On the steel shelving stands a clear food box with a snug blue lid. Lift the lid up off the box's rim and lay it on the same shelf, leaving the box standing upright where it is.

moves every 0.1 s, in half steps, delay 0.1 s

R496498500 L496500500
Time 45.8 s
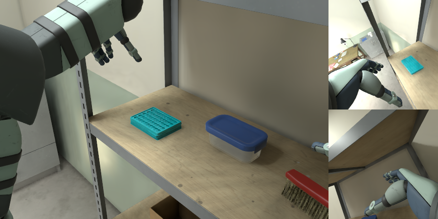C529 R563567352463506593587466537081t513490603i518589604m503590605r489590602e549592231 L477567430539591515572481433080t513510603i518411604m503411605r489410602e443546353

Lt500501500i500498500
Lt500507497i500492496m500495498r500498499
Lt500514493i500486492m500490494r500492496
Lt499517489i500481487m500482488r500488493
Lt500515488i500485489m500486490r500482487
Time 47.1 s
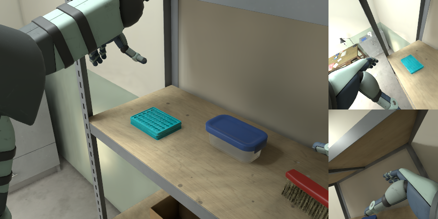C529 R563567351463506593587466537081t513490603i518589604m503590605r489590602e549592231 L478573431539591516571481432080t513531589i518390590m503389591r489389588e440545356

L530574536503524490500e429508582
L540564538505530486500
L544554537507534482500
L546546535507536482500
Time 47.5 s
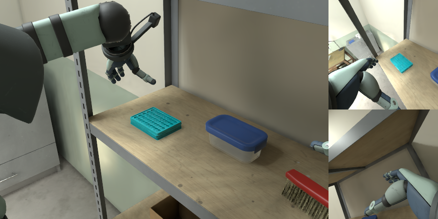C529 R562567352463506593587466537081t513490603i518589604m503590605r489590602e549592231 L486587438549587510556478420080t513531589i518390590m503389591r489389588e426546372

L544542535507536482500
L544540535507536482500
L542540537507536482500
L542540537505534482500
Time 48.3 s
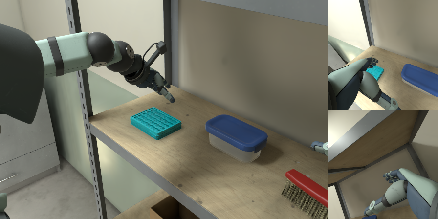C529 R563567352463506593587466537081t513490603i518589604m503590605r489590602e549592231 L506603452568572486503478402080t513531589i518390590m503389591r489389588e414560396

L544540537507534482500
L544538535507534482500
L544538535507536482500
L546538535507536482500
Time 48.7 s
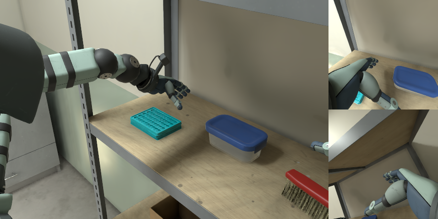C529 R563567352463506593587466537081t513490603i518589604m503590605r489590602e549592231 L516611459571564471476484404080t513531589i518390590m503389591r489389588e416570406

L546538535507536482500
L546536535507536482500
L544536533507534484500
L540532528505528486500
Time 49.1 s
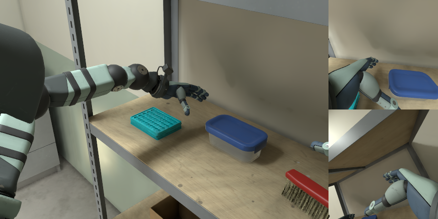C529 R563567352463506593587466537081t513490603i518589604m503590605r489590602e549592231 L526619466569557456450493413080t513531589i518390590m503389591r489389588e426583415

L533524520505524488500
L523516513503518490500
L513512509502512492500
hold
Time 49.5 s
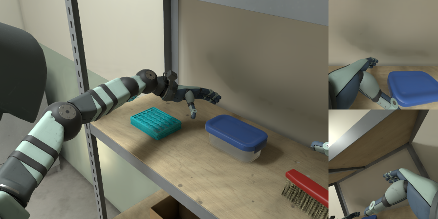C529 R563567352463506593587466537081t513490603i518589604m503590605r489590602e549592231 L533624471565554446437499422080t513531589i518390590m503389591r489389588e440599418

hold
hold
hold
hold
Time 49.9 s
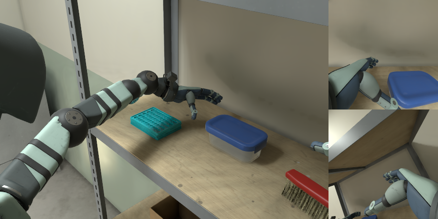C529 R562567352463506593587466537081t513490603i518589604m503590605r489590602e549592231 L533625471565553446436500423080t513531589i518390590m503389591r489389588e443603418

hold
L496498494
L494498492
hold
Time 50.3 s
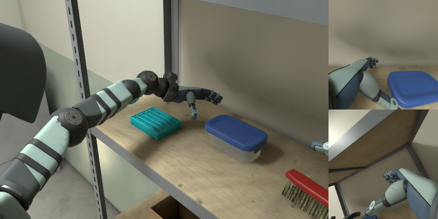C529 R563567352463506593587466537081t513490603i518589604m503590605r489590602e549592231 L533625471565553446436500423080t513531589i518390590m503389591r489389588e443603418

hold
hold
L507512488498504498500t499499502i500502502m500501501r500502501
L513528479496508496500t499496505i500506505m500505504r500505504
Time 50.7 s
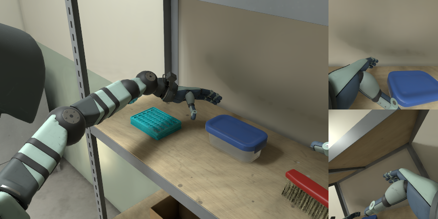C529 R563567352463506593587466537081t513490603i518589604m503590605r489590602e549592231 L533625471565553446436500423080t513531589i518390590m503389591r489389588e442602418

L522544469492510494500t500492507i500509507m500508507r500509507
L526548466492512492500t500490508i500507505m500510508r500511508
L526542466494512492500t500491506i500507505m500505504r500505504
L524530467496510494500i500505503m500506503r500505503
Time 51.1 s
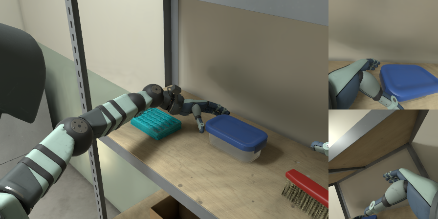C529 R563567352463506593587466537081t513490603i518589604m503590605r489590602e549592231 L538634465563547438430500429080t513523597i518398596m503398598r489399595e445610418

L518518475496506496500t501500500m500502500
L511512481496504498500t500493502i500510504m500507502
L503506486t500504497i500501501m500502502r500501501
L498500492t500501499
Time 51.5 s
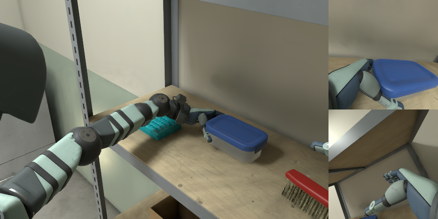C529 R563567352463506593587466537081t513490603i518589604m503590605r489590602e549592231 L542638461561544434427500432080t513517599i518406600m503403600r489401597e450615416

Lt500497501i500501500m500499500
Lt500491504i500504502m500501500
Lt500500501i500499499m500499499
Lt500503499m500499500
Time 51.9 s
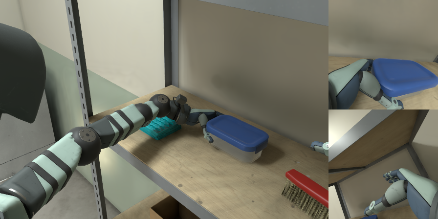C529 R563567352463506593587466537081t513490603i518589604m503590605r489590602e549592231 L542638461561544434427500432080t513514601i518407601m503403601r489402598e450615416

hold
L496496496
hold
hold
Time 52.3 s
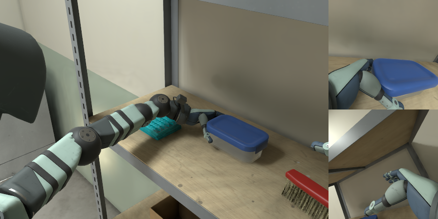C529 R563567352463506593587466537081t513490603i518589604m503590605r489590602e549592231 L542638461561544434427500432080t513518599i518403599m503402601r489402598e450615416

hold
Lt500496502i500501501m500504502r500504502
Lt500493504i500505503m500507504r500507504
Lt500490505i500508505m500510504r500510504
Lt500490504i500511505m500511503r500511503
Lt500489502i500511503m500511501r500511501
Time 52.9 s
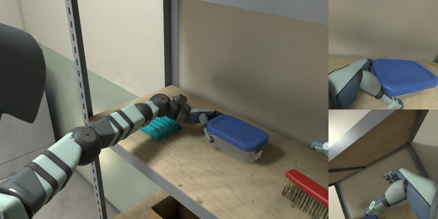C529 R563567352463506593587466537081t513490603i518589604m503590605r489590602e549592231 L542638461561544434427500432080t512513602i518407602m503408604r490408601e450615416

Lt500493502i500503501m500499500r500502501
Lt500478503i500507502m500501501
Lt501464500i500515502m500504500r500497500
Lt502461499i499521503m500509501
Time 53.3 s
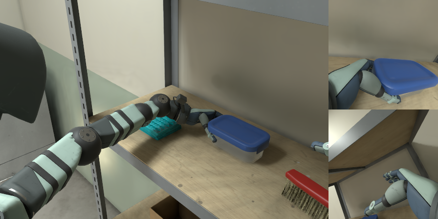C529 R563567352463506593587466537081t513490603i518589604m503590605r489590602e549592231 L542638461561544434427499432078t512504605i517413605m503414605r490414602e450615416

Lt502460496i499527503m500515500r500501500
L496498496504500502500t502462495i499529503m500516500r500504500
L496498496508500506500t502463495m500515500r500507500
L494496496511500511500i499527503m500513500
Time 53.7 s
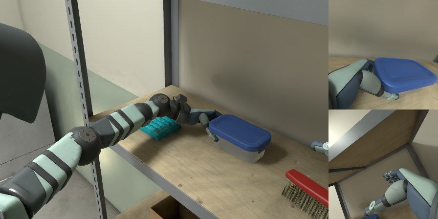C529 R563567352463506593587466537081t513490603i518589604m503590605r489590602e549592231 L542638461561545435427500432072t512499606i517414605m503416605r490415602e450615416

L492496494517500513500t502463496i499523502m501510500r500503500
L492496496519500517500t501465497i499521502m501508500
L492498498519500519500t500468498i499519502m501506500
L494498498515502515500t498470499i499518503
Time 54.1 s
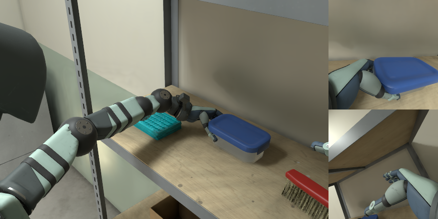C529 R563567352463506593587466537081t513490603i518589604m503590605r489590602e549592231 L541638461557556440427500431070t514500605i518415605m504419606r490420602e448608417

L496500498509502509500t497474499i499516502m500503500
Lt496477500i499514503m500502501
Lt496479500i499513502m500500501
L496500496502500500500t496482500i499511502m500499500
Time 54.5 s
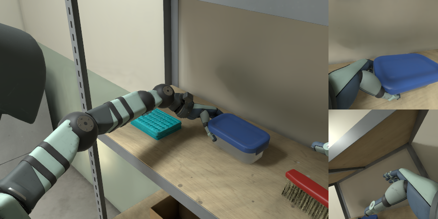C529 R563567352463506593587466537081t513490603i518589604m503590605r489590602e549592231 L541638461552564443427499432069t515500605i519416605m504421606r490420602e449605416

Li499510502
Lt499484501m499501500
Lt500485501
Lt500493501i500505501m500501500
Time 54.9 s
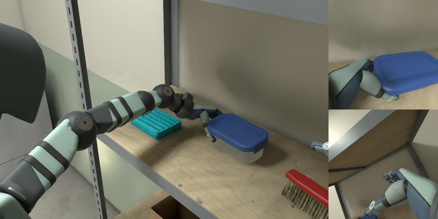C529 R563567352463506593587466537081t513490603i518589604m503590605r489590602e549592231 L541638461552564444427499432068t512499605i518416606m504421606r490420602e448605416

L496496498t500499500i501500500m501499500
L494494500t501500500i500499500r500499500
L492492500t500501500i500499500m500498500
L490490501i500499500m500498500r500498500
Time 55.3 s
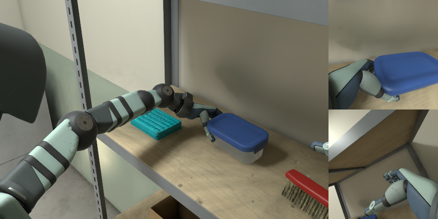C529 R563567352463506593587466537081t513490603i518589604m503590605r489590602e549592231 L540638461552564444427500432072t512502605i518414605m504421606r490420602e448605416

L488488503m500497500r500498500
L488478503502500502500t500503500i500496499m500494500r500494500
L490460501506500504500t500509497i500491496m500489498r500489499
L501446490511500509500t501516494i500486492m500487496r500487497
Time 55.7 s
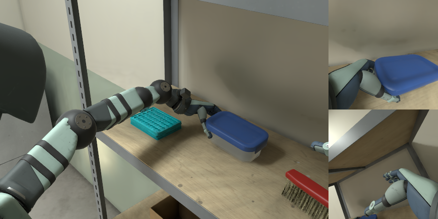C529 R563567352463506593587466537081t513490603i518589604m503590605r489590602e549592231 L539634463551565444427499432078t512504605i518412605m504416606r489416602e448604416

L512442473517502513500t501516493i500486491m499487494r500488495
L527450458519504517500t501513493i500487491m499489493r500489494
L537468446521506519500t499506496i500493495r500492495
L539484446521506519500i500500499
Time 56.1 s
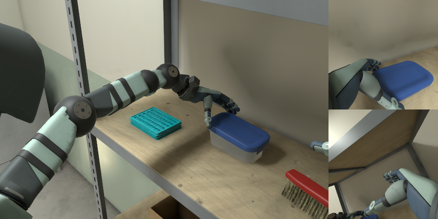C529 R562567352463506593587466537081t513490603i518589604m503590605r489590602e549592231 L542624457543576452425500433080t513521598i518398596m503401599r489401597e450593412

L533492454517504515500t500501499
L520494469511502511500
L507496486
hold
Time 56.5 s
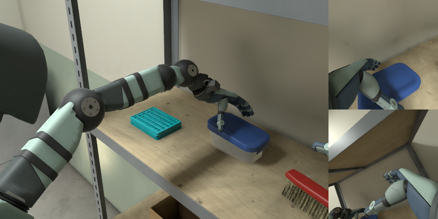C529 R563567352463506593587466537081t513490603i518589604m503590605r489590602e549592231 L549623449534585459424500435080t513523596i518399597m503399598r489398595e456586406

hold
hold
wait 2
L496500498
hold
